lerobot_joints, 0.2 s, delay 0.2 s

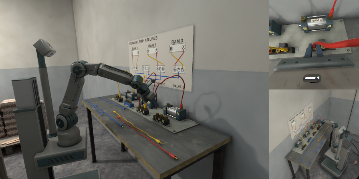R joints 38 19 17 93 29 39 -55, 648 -180 122, 62 15 -77, 24 -97 0, 13. Torso joints 289. Base. Camera 242 -1088 429, 27 94 -20, 96 -29 -4
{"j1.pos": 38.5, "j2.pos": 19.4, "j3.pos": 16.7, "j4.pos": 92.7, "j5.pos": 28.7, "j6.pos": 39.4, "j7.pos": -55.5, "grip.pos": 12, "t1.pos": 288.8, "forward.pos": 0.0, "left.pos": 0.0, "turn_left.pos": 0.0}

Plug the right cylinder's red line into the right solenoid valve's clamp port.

{"j1.pos": 38.6, "j2.pos": 20.0, "j3.pos": 16.8, "j4.pos": 92.9, "j5.pos": 28.9, "j6.pos": 38.8, "j7.pos": -56.0, "grip.pos": 0, "t1.pos": 288.8, "forward.pos": 0.0, "left.pos": 0.0, "turn_left.pos": 0.0}
